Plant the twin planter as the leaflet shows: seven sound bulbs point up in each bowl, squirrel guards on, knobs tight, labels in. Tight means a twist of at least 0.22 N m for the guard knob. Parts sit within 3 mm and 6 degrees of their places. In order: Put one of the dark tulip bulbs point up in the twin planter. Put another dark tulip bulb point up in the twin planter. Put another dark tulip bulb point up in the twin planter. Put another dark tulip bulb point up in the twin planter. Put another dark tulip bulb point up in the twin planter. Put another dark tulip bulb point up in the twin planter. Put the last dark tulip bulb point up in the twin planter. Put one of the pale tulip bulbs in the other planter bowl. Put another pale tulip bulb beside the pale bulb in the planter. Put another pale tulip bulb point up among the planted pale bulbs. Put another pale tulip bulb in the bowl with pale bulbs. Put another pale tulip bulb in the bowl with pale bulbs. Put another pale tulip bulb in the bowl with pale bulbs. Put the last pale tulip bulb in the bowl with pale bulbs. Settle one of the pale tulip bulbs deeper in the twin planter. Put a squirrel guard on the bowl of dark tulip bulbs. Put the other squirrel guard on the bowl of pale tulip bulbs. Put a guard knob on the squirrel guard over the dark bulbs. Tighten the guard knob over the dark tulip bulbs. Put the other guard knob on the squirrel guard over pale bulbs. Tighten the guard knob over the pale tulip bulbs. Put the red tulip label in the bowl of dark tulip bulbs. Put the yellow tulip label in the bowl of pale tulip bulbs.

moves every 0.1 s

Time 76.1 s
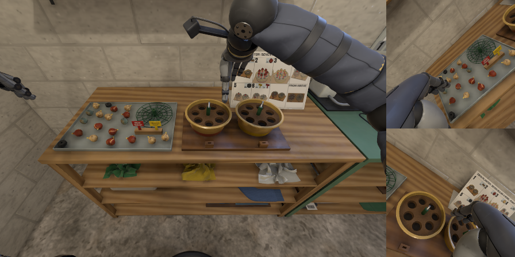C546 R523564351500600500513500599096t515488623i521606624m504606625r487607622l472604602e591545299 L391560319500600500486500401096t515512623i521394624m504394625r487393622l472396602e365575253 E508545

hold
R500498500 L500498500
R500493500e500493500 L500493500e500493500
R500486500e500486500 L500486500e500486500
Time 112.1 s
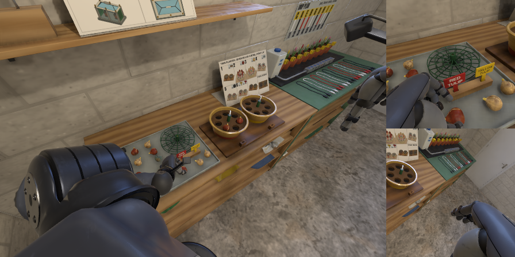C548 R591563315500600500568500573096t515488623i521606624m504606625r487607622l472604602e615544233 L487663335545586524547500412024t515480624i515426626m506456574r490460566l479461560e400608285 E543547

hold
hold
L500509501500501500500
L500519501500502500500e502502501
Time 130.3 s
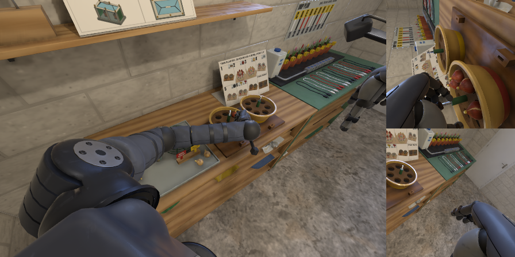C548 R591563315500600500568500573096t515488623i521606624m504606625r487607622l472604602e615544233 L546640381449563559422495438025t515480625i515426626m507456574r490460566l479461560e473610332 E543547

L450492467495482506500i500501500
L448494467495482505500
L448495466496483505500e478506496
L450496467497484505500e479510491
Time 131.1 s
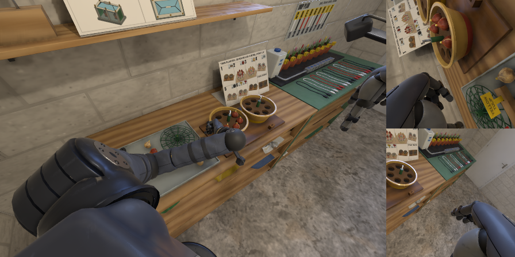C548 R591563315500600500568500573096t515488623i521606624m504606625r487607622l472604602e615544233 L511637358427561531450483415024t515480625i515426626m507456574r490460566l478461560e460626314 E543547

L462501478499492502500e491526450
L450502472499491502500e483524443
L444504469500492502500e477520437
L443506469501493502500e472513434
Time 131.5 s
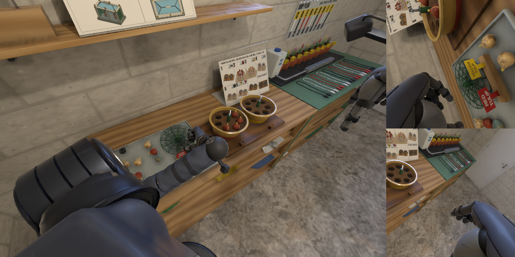C548 R591563315500600500568500573096t515488623i521606624m504606625r487607622l472604602e615544233 L490638346424561521461482410024t515480625i515426626m507456574r490460566l478461560e453636291 E543547

L443510471502495502500e464504434
L443513473503497502500e453494438
L443516475504500502500
L444520477505503501500
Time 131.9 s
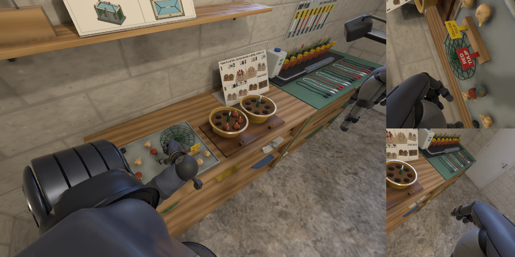C548 R591563315500600500568500573096t515488623i521606624m504606625r487607622l472604602e615544233 L465644335422558522463485408024t515480625i515426626m507456574r490460566l478461560e433634265 E543547

L447525479506505500500
L450528482507507499500
L455529486507509499500
L462530489507510500500e457450482
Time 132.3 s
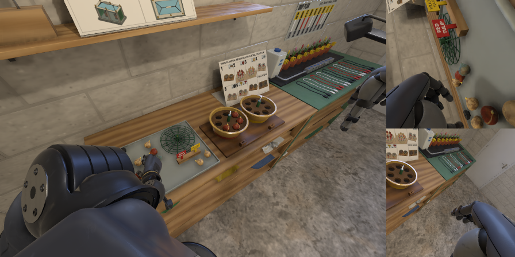C548 R591563315500600500568500573096t515488623i521606624m504606625r487607622l472604602e616544233 L445656329426556536453495412024t515480625i515427626m507456574r490460566l478461560e406613248 E543547

L471528492506508500500
L480523495504506499500
L490513498
L497504499501501500500
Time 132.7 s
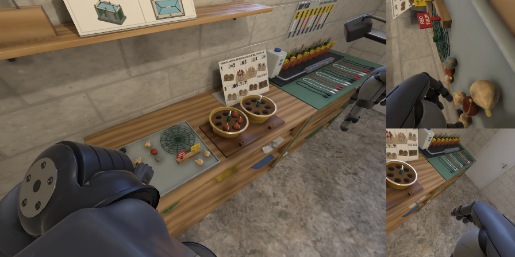C548 R591563315500600500568500573096t515488623i521606624m504606625r487607622l472604602e616544233 L438664327429555545446499416024t515480625i515427626m507456574r490460566l478461560e398602245 E543547

hold
hold
L500509501500499500500t500504500i500496500
L500518502i500495500
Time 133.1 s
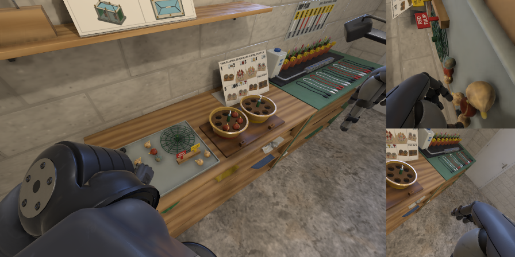C548 R591563315500600500568500573096t515488623i521606624m504606625r487607622l472604602e615544233 L438666328429554544447500415027t515482625i515424626m507456574r490460566l478461560e398603245 E543547

L500521501
L500517500
L500510500
hold
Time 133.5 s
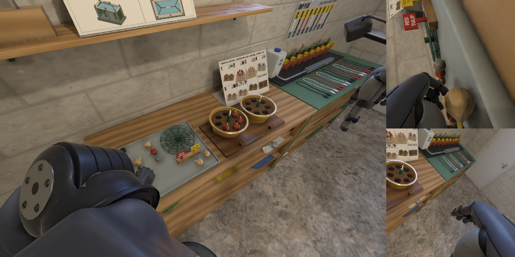C548 R591563315500600500568500573096t515488623i521606624m504606625r487607622l472604602e615544233 L438672328429554544447500415030t515484625i515422626m507456574r490460566l478461560e401606245 E543547

hold
L500500499
Lt500494500i500505500
L500500500t500493500i500506500
Li500506500
Lt500495500i500506500
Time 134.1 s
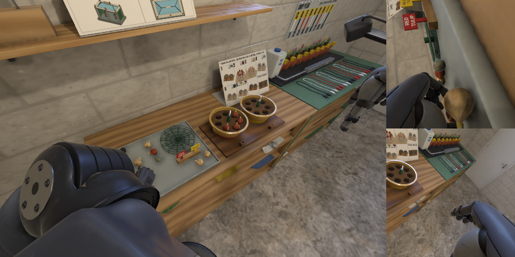C548 R591563315500600500568500573096t515488623i521606624m504606625r487607622l472604602e615544233 L438672328429555544447500415021t515478625i515427626m507456574r490460566l478461560e401606245 E543547

Lt500495500i500506500
Lt500498499i500503499
Lt501494498i501506498m500500499r500500499l500500499
Lt501489497i502510497m500500497r500500497l501500497
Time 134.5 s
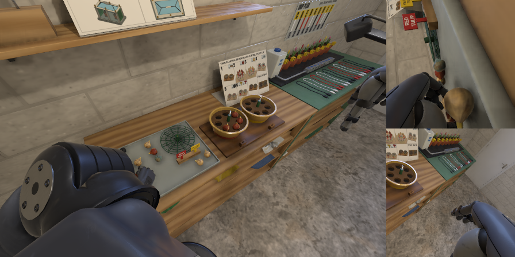C548 R591563315500600500568500573096t515488623i521606624m504606625r487607622l472604602e615544233 L438672328429555544447500415019t515477624i515429625m507456573r490460565l478461559e401606245 E543547

Li501510498
Li501510498m500500497r500500497l501499497
L500498500m500500497r500500497l501499497
L501488500500500499500i501511498m500500497e495495502
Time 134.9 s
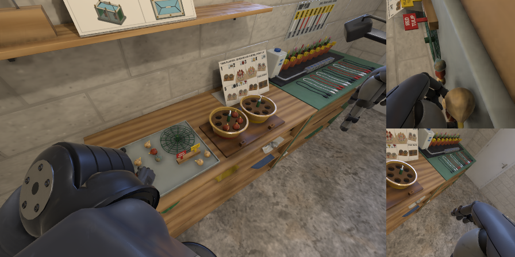C548 R591563315500600500568500573096t515488623i521606624m504606625r487607622l472604602e615544233 L438671328429555544447500415018t515476624i515430625m507456569r490460561l479460555e401606245 E543547

L502478501500499498500m500500497r500500497l500500498e492492502
L509474507502499493500t500489498m500500497l500500498
L518475513504499487500m500500497r500499497l500500498
L527477522506500482500m500500497l500499498
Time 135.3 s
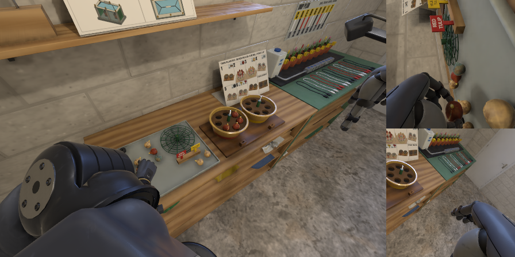C548 R591563315500600500568500573096t515488623i521606624m504606625r487607622l472604602e615544233 L444661332437562546449510415018t515476624i515430625m507456565r490459558l479460553e399604246 E543547

L533478530507501478500
L536478537506504475500m500499498r500499499l500499499e501510523
L538480541504507474500e498508532
L538482544502509475500e497506539
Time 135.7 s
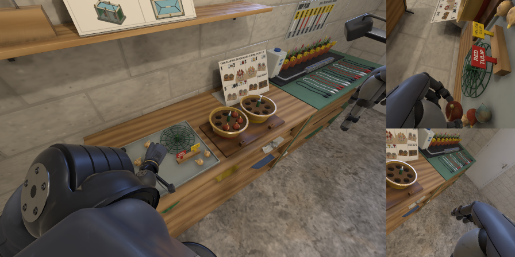C548 R591563315500600500568500573096t515488623i521606624m504606625r487607622l472604602e615544233 L461652348466577554451535420019t515476624i515430625m507455563r490458557l478459551e400609255 E543547

L537484545500510477500r500499499l500499499e498504545
L537486546497511479500e498500552
L538487547495512480500e499496558
L539489548493512482500e501491563
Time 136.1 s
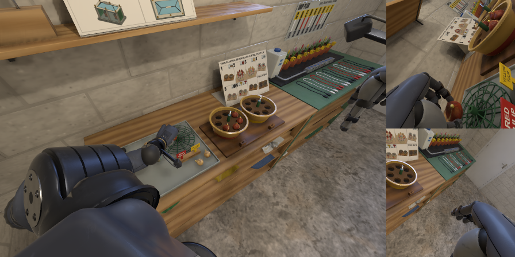C548 R591563315500600500568500573096t515488623i521606624m504606625r487607622l472604602e615544233 L478647368500585553451546426019t515476624i515430625m507455563r490458556l478458551e399609277 E543547

L539490548492512484500e506487566
L541491547490511486500e511482569
L542492546489509487500e517478568
L540493542488507490500e522477562
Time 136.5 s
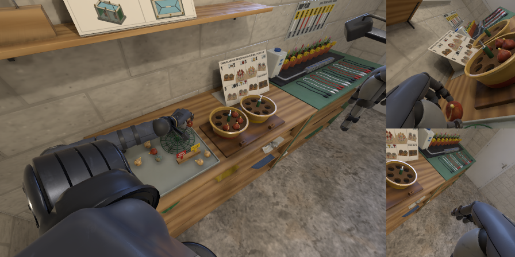C548 R591563314500600500568500573096t515488623i521606624m504606625r487607622l472604602e615544233 L497644388524589538450545426019t515476624i515430625m507455563r490458556l478458551e404602306 E543547

L537495537488505493500e526481552
L534496533489503495500e529487543
L533497530489501496500e533493536
L535498529488500497500
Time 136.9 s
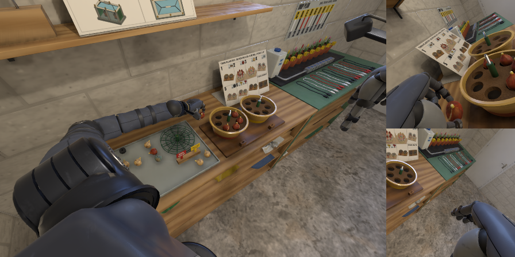C548 R591563315500600500568500573096t515488623i521606624m504606625r487607622l472604602e615544233 L512642401532592521450535421019t515476624i515430625m507455563r490458556l478458551e417596325 E543547

L540500529487499498500
L548501530486496500500
L554503530484494501500
L554506525484492502500
